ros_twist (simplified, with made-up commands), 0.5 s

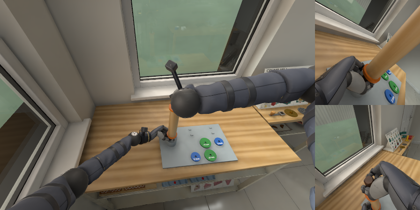R 538 -98 381, 61 36 -70, 50 -87 -1, 5, tips 17 30 123, 18 52 123, 6 48 63, -11 43 55, -22 42 50. L 528 -110 75, -33 -89 -33, -94 35 0, 6, tips 18 -31 124, 18 -60 126, 7 -45 62, -10 -44 57, -22 -42 51. Base. Camera 132 -4 727, 71 -3 -70, -5 -100 0

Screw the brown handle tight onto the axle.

right_twist: {linear: {x: -0.050, y: -0.028, z: 0.057}, angular: {x: 0.00, y: 0.00, z: 0.00}}
right_gripper: {position: 0.043}
right_thumb: {thumb_x: -0.004, thumb_y: -0.045, thumb_z: 0.003}
right_index: {index_x: -0.007, index_y: 0.071, index_z: 0.006}
right_middle: {middle_x: 0.002, middle_y: -0.008, middle_z: 0.014}
right_ring: {ring_x: 0.001, ring_y: -0.006, ring_z: 0.016}
right_little: {little_x: 0.000, little_y: -0.003, little_z: 0.009}
left_twist: {linear: {x: 0.023, y: 0.062, z: 0.031}, angular: {x: 0.00, y: 0.00, z: 0.00}}
left_gripper: {position: 0.044}
left_thumb: {thumb_x: -0.006, thumb_y: 0.056, thumb_z: -0.001}
left_index: {index_x: -0.006, index_y: -0.055, index_z: -0.003}
left_middle: {middle_x: 0.000, middle_y: 0.003, middle_z: 0.020}
left_ring: {ring_x: 0.000, ring_y: 0.004, ring_z: 0.009}
left_little: {little_x: 0.001, little_y: 0.005, little_z: 0.012}
cmd_vel: {linear: {x: 0.000, y: 0.000}, angular: {z: 0.000}}
